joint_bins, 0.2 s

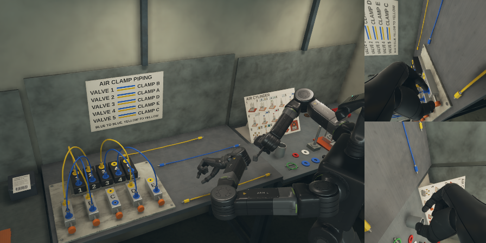R joints 103 24 -117 117 64 -112 94, 399 -206 142, -20 -62 -76, 96 -30 -1, 12, tips 15 27 124, 15 66 126, 6 43 74, -10 40 66, -21 39 60. L joints 76 36 -88 111 23 -95 39, 522 195 132, 22 64 -73, -95 32 0, 12, tips 15 -28 125, 15 -67 125, 7 -43 74, -10 -40 66, -21 -39 59. Torso joints 338. Base. Camera -82 1141 1110, 53 -67 -52, -77 -64 5

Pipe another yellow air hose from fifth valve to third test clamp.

124 100 108 117 146 122 146 31 128 128 128 128 128 128 128 128 128 128 128 128 128 128 128 126 134 113 123 108 139 122 33 128 128 128 128 128 128 128 128 128 128 128 128 128 128 128 129 128 128 128
